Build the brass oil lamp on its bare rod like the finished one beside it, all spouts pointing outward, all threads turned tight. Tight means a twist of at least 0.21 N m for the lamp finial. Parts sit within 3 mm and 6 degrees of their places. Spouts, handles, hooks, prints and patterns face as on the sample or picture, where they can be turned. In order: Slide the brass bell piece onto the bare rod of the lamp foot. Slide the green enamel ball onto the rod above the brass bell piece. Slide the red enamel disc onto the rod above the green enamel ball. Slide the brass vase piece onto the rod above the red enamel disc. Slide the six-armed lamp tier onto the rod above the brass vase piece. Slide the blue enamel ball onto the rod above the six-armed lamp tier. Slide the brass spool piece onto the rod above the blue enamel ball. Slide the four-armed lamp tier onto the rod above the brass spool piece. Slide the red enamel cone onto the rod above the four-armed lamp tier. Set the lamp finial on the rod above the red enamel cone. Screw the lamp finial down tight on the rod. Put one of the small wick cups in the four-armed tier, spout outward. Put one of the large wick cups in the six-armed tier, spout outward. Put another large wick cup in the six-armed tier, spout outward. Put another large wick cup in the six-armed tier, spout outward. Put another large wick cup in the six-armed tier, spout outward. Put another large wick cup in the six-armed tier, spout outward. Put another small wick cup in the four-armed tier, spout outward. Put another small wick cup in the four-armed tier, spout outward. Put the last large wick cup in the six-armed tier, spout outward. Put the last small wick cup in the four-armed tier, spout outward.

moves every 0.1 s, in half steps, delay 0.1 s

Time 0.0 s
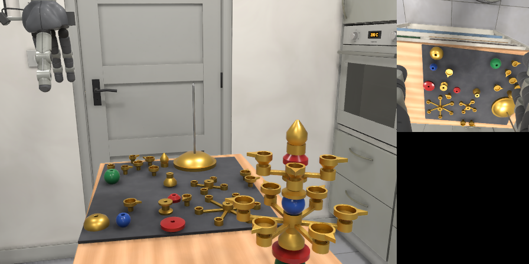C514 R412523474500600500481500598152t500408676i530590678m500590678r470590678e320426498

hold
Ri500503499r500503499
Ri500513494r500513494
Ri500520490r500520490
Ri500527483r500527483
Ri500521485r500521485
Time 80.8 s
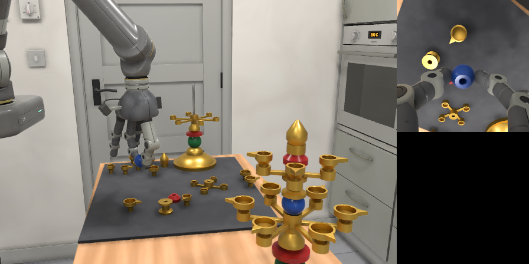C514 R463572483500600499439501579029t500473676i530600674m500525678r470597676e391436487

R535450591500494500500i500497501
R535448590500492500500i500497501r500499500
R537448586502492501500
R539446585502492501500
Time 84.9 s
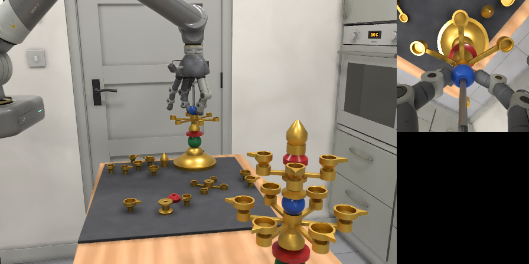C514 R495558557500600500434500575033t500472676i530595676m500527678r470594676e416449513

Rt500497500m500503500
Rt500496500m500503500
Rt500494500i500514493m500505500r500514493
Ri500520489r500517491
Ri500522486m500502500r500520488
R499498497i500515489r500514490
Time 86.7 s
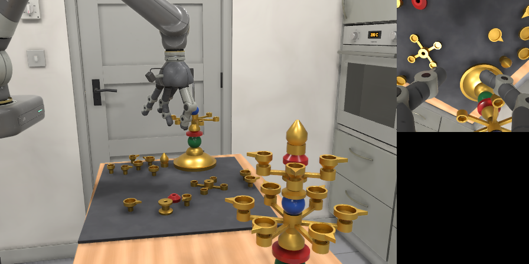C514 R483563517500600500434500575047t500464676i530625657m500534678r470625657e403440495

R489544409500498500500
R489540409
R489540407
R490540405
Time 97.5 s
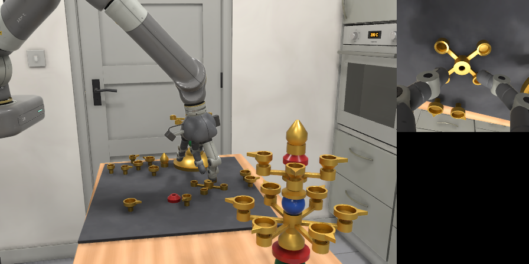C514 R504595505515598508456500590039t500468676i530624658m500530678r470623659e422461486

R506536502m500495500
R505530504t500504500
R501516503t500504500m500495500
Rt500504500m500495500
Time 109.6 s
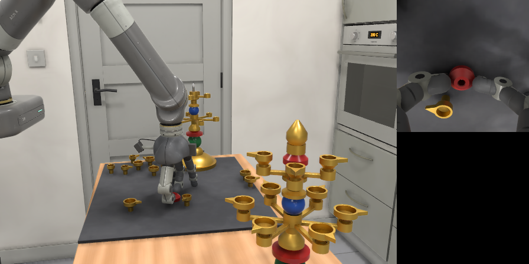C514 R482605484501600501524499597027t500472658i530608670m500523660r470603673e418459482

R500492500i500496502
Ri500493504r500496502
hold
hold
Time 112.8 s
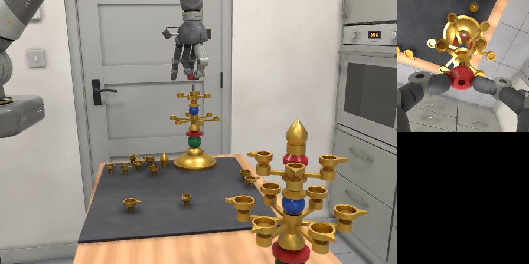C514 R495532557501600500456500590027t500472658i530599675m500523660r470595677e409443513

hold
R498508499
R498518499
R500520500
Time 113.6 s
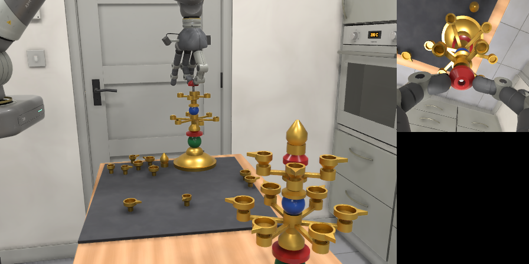C514 R495538557501600500456500590027t500472658i530599675m500523660r470595677e410443512

R500516500
R500516500
R500514500
R499508497
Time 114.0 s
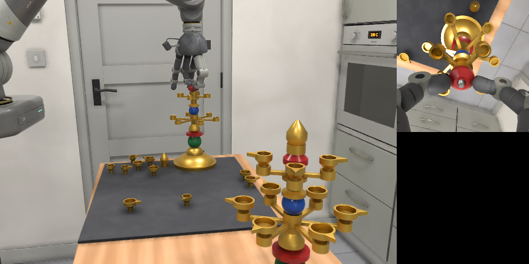C514 R495542557501600500456500590027t500472658i530599675m500523660r470595677e411445512

hold
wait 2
Ri500499500m500489495
Rt500500505i500503498m500496503r500505497
Rt500479518i500513492m500521518r500515492
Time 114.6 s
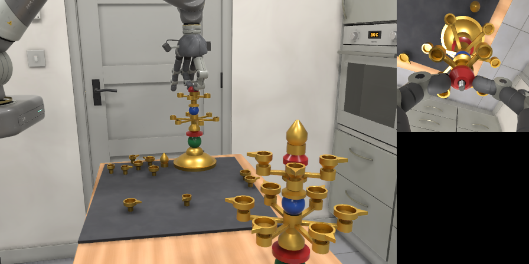C514 R495542557501600500456500590027t500472659i530599675m500522661r470596676e411444512

Rt500452521i500516490m500551521r500523486
Rt500442512i500516489m500563511r500522485
Rt500459502i500515489m500545500r500515488
Rt500476496i500511491r500509493
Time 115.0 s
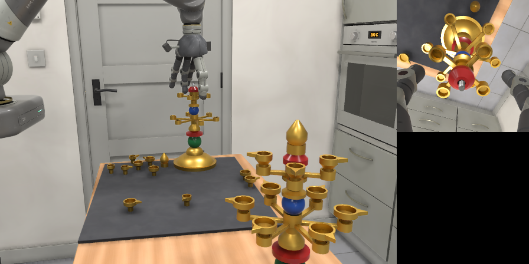C514 R495542557501600500456500590142t500419679i530618662m500583680r470620660e411444512

Rt500489497m500507498
Rt500494498
R500496500
R500480500
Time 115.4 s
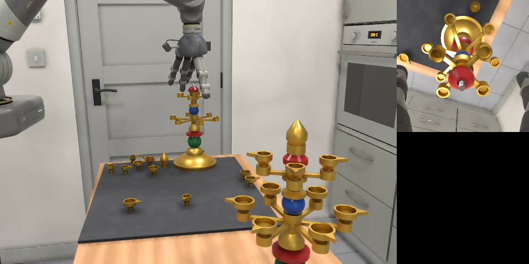C514 R495542557501600500456500590152t500408676i530624657m500590678r470625657e411444512

R497464501500502500500t500504500m500496500
R484466498503510499500t500512500m500488500
R470478493504520495500
R459498489503522492500t500509499m500490499
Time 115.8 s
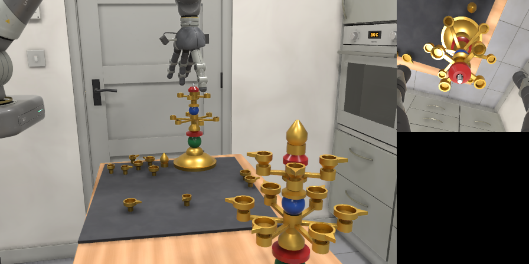C514 R492535557503600501463500593139t500417677i530624657m500579679r470625657e405440511

R452514491503518492500t500508499m500490499
R451524493502514494500t500507499m500489499
R454528492502514494500t500507499m500488500
R456530492502514494500t500507499m500487500
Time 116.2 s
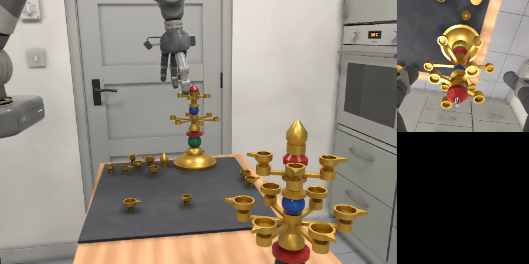C514 R481540555508600502475500597117t500426676i530624657m500566678r470625657e395433511

R456532492502512494500t500507500m500487501
R459534496502510490500t500508500m500487500
R462536499503508486500t500509500m500488500
R470542502502506484500t500509500m500488500
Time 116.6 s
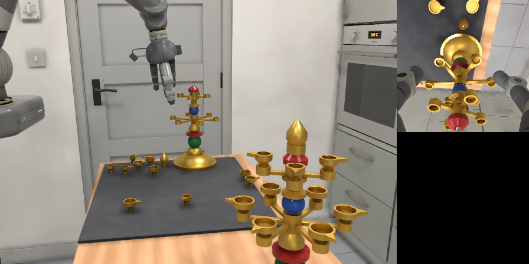C514 R473548554516599503483500599093t500434676i530624657m500550678r470625657e386429512

R478548503502504484500t500510500m500488500
R480550501502504488500t500510500m500488500
R479550499501504492500t500510500m500488500
R480550497502504494500t500510500m500495500
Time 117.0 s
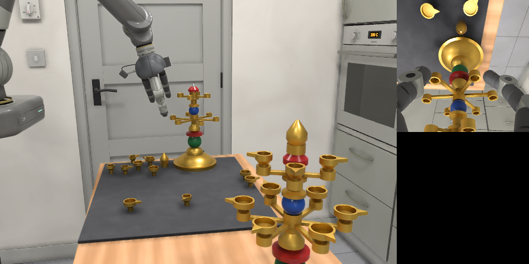C514 R468559554526597503487500599068t500445676i530624657m500536678r470625657e385428514

R480550497502504494500t500512500m500495500
R482550496500504494500t500512500m500497500
R484552496499506496500t500512500
R488552498499506496500t500512500
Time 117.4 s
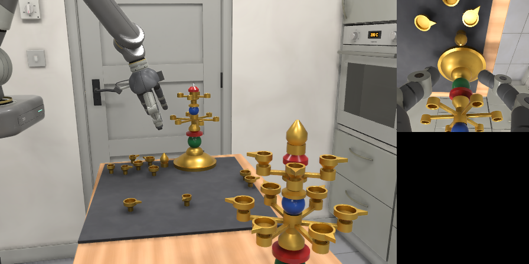C514 R464570553529596503491500600050t500458676i530624657m500531678r470625657e388430517

R492552497499504496500t500502500i500499501m500494499r500499501
R494554498501504496500t500508498i500497503m500484496r500497503
R499554497501506496500t500502500i500501500m500498500r500499500
R505552498499504496500t500510498i500497503m500493498r500498501
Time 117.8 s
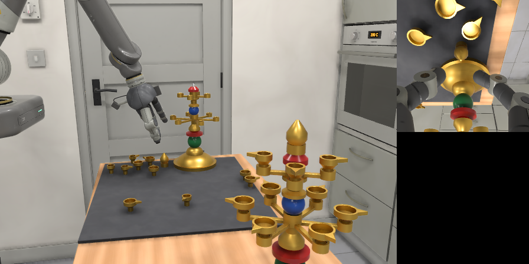C514 R463582553532595502495499600033t500466675i530623658m500521676r470623659e394434525

R509550499499504496500t500502501i500501499m500509502r500502498
R508544501
R509534499499502497500t500498501
R507516498
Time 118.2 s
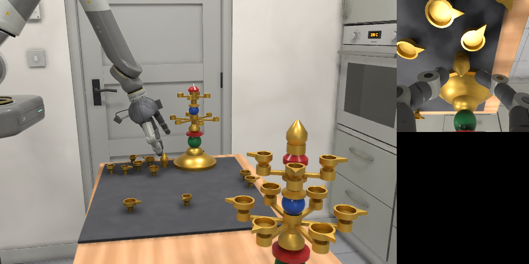C514 R465592553534594501497500600038t500468676i530624657m500529678r470625657e399439538

hold
hold
R500500500
hold
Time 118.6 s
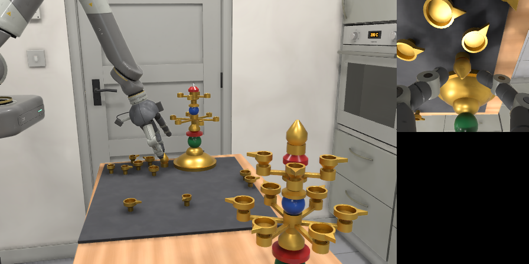C514 R465593553534594501497500600039t500468676i530624657m500530678r470625657e399440540

R500502500
R505514498
R511528500t500504500m500496500
R514532503t500505500m500495500
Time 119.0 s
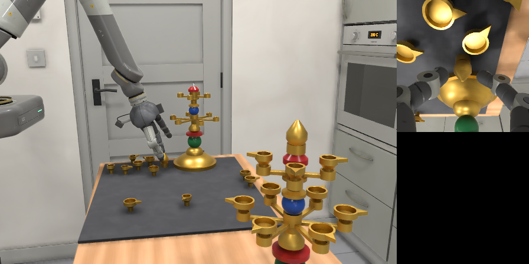C514 R467596553534594501497500600038t500468676i530624657m500529678r470625657e400442544

R510528502t500505500m500495500
R505516498t500505500m500495500
Rt500501500m500495500
R502498501t500499500m500495500
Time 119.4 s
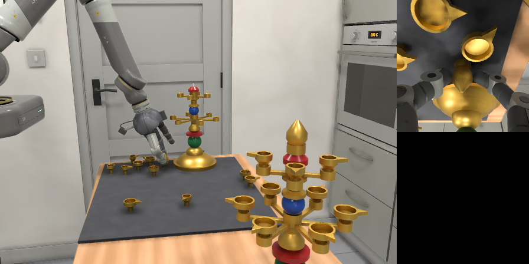C514 R468600553534594501497500600028t500473676i530624657m500524678r470625657e402446549

Rt500503499m500496499r500499501
Rt500509497i500495505m500489496r500494505
Rt500515495i500493506m500483493r500493506
R498498499t500514495i500493506m500482492r500492506
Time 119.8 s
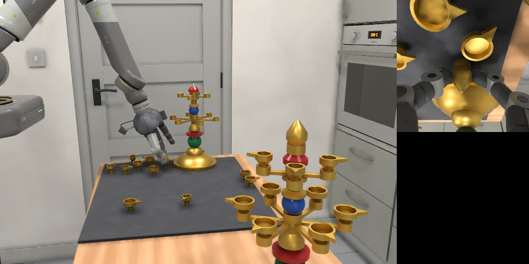C514 R468600553534594501497500600024t500474675i530621660m500522678r470620661e402446549

R494484500t500514496i500490508m500481493r500492506
R489466500i500494505m500480492r500492506
R482442498500496500500i500495503r500492505
R474422497500492500500i500497502r500492505e460444400
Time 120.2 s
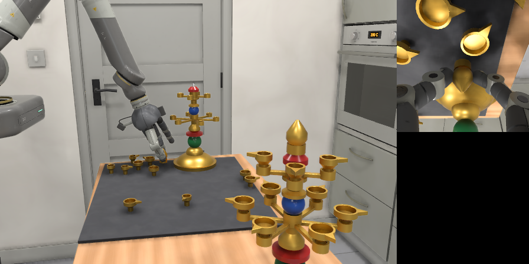C514 R466593553535594501496500600023t500475675i530610669m500522678r470611668e399440540

R473410499502490501500i500496502r500492505e445446405
R475410499501488503500i500495503r500492505e435452421
R478414501499488502500r500492505e433462433
R484416503499488502500i500495503r500493503e433468444
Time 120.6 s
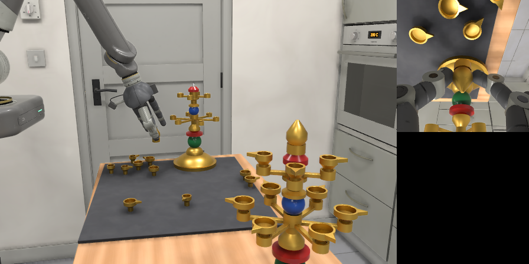C514 R461575553534594504489500599023t500475675i530605672m500522678r470602673e388431526

R489414502500486500500
R497410503502482501500
R507406505501480503500r500498501
R523404508499476502500
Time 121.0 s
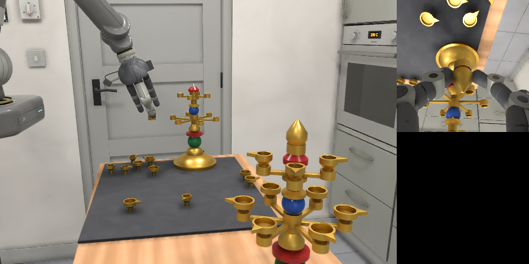C514 R459556553534594508477500597023t500475675i530602674m500522678r470596675e373425516

R536408511499470502500
R555418512502464501500
R577430511502462501500
R588442509500458500500
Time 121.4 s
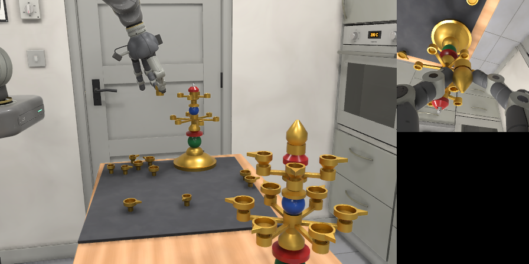C514 R471535556530594517451500587023t500475675i530601674m500522678r470595676e369424513

R593448506500454500500
R589450503502452501500
R580452495503452499500
R558478493501462498500
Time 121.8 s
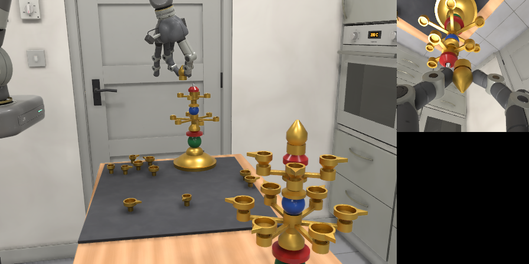C514 R488525557522594525426499568023t500475675i530601674m500522678r470595676e383428508

R531512496501478498500
R510520502501490498500
R502508501
hold
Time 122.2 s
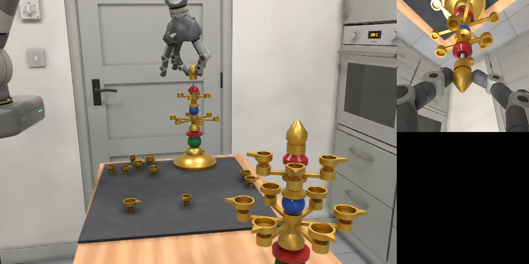C514 R494526556519594529417500555023t500475675i530601674m500522678r470595676e393433504

hold
R500510500
R500518500
R500518500
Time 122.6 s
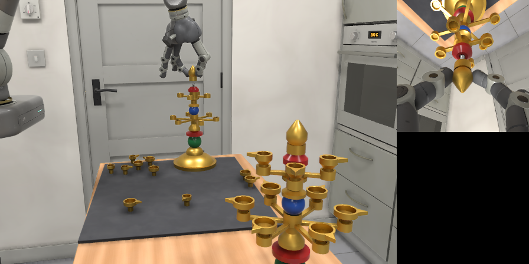C514 R494528556519594529417500555023t500475675i530601674m500522678r470595676e393433504

R500512500
R500510500
R500508500497500501500
R500504500494502504500
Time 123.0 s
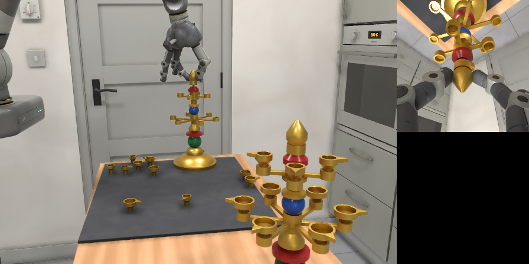C514 R495531556519594528417500556024t500475676i530601674m500522678r470595676e394434504

R499500502489504507500
R501500504481506512500
R502500505477506517500
R502500505474508518500
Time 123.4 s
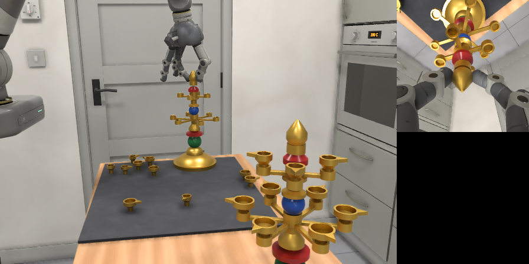C514 R495531557511598516419500559023t500475676i530601674m500522678r470595676e400436509

R502500505474508518500
R501500503480506514500
R501500503488504509500
R499500502494502504500
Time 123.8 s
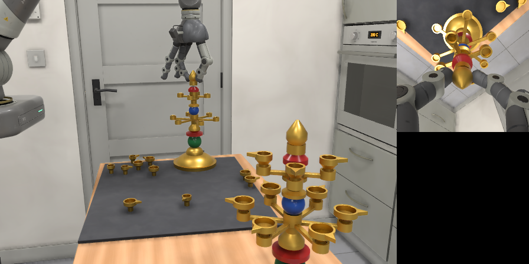C514 R495531557501600501422500562023t500475676i530601674m500521677r470595676e407441515

hold
hold
R500500500500526500500
R500502500499556502500
